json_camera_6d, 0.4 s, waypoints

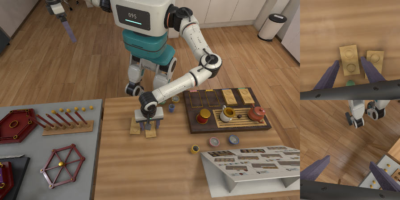R -459 -383 852, 4 55 83, 52 70 -49, 128. L 0 147 804, 3 55 83, -99 12 -4, 70. Base. Camera 783, -3 -55 -83
{"right": {"position": [-0.459, -0.383, 0.852], "rotation": [0.856, -0.446, 0.261, 0.515, 0.703, -0.490], "gripper": 0.128}, "left": {"position": [0.000, 0.147, 0.804], "rotation": [0.121, 0.825, -0.552, -0.992, 0.119, -0.040], "gripper": 0.070}, "base": [0.000, 0.000, 0.000]}

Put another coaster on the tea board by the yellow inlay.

{"right": {"position": [-0.459, -0.383, 0.852], "rotation": [0.856, -0.446, 0.261, 0.515, 0.703, -0.490], "gripper": 0.128}, "left": {"position": [0.000, 0.155, 0.816], "rotation": [0.114, 0.826, -0.553, -0.993, 0.112, -0.037], "gripper": 0.030}, "base": [0.000, 0.000, 0.000]}
